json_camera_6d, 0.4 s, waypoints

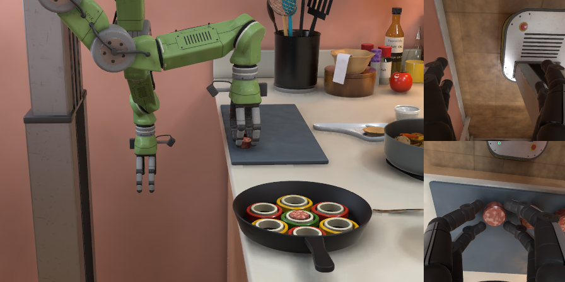R 79 -7 1652, 1 95 31, -17 -31 94, 27, tips 19 -22 146, 18 21 146, -18 21 147, -18 -21 146. L -203 120 2130, 0 95 31, 4 31 -95, 126, tips 18 74 147, 18 -74 147, -18 -74 147, -18 74 147. Base. Camera 1455, 0 -95 -31
{"right": {"position": [0.079, -0.007, 1.652], "rotation": [-0.986, 0.058, -0.156, -0.166, -0.306, 0.937], "gripper": 0.027, "thumb": [0.019, -0.022, 0.146], "index": [0.018, 0.021, 0.146], "middle": [-0.018, 0.021, 0.147], "ring": [-0.018, -0.021, 0.146]}, "left": {"position": [-0.203, 0.120, 2.130], "rotation": [0.999, -0.009, 0.036, 0.037, 0.311, -0.950], "gripper": 0.126, "thumb": [0.018, 0.074, 0.147], "index": [0.018, -0.074, 0.147], "middle": [-0.018, -0.074, 0.147], "ring": [-0.018, 0.074, 0.147]}, "base": [0.000, 0.000, 0.000]}

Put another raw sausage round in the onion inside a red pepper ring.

{"right": {"position": [0.078, -0.007, 1.653], "rotation": [-0.986, 0.057, -0.156, -0.166, -0.306, 0.937], "gripper": 0.017, "thumb": [0.019, -0.017, 0.146], "index": [0.018, 0.016, 0.146], "middle": [-0.018, 0.016, 0.147], "ring": [-0.018, -0.016, 0.146]}, "left": {"position": [-0.203, 0.120, 2.130], "rotation": [0.999, -0.009, 0.036, 0.037, 0.312, -0.949], "gripper": 0.126, "thumb": [0.018, 0.074, 0.147], "index": [0.018, -0.074, 0.147], "middle": [-0.018, -0.074, 0.147], "ring": [-0.018, 0.074, 0.147]}, "base": [0.000, 0.000, 0.000]}
